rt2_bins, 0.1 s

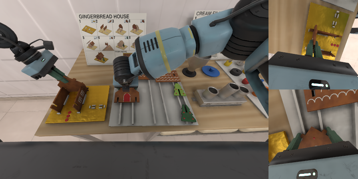R 498 39 25, 35 1 -94, 2 -100 -1, 85. L 476 323 118, 1 -35 -94, -100 -5 0, 5. Base. Head 0 54. Camera 191 0 430, 59 0 -81, 0 -100 0

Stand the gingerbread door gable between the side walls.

0 128 128 128 128 128 128 80 128 127 127 128 128 128 255 128 128 128 128 128
